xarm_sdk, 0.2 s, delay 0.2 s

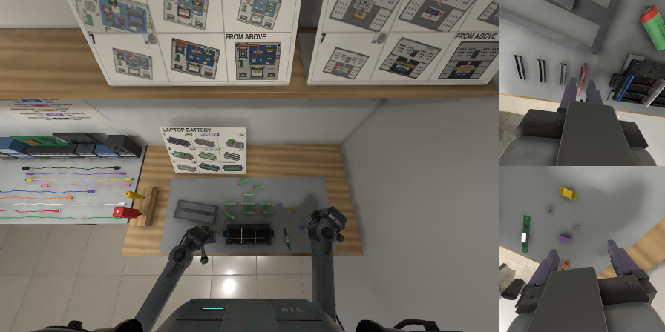R 259 -314 87, 0 0 -100, 71 -70 0, 94. L 188 200 46, 0 0 -100, 1 -100 0, 22. Base. Head 0 69. Camera 216 0 947, 36 0 -93, 0 -100 0
right.set_servo_cartesian([258.7, -313.6, 87.2, -179.8, 0.0, 45.6])
right.set_gripper_position(850)
left.set_servo_cartesian([188.3, 199.7, 45.8, -180.0, 0.2, 0.4])
left.set_gripper_position(199)
base.move(0.0, 0.0, 0.0)
head.move(0.1, 68.8)

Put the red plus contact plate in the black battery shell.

right.set_servo_cartesian([258.7, -313.4, 87.5, -179.8, 0.0, 45.6])
left.set_servo_cartesian([189.2, 199.3, 33.6, -180.0, 0.2, 0.4])
base.move(0.1, 0.0, 0.0)
head.move(0.0, 68.8)
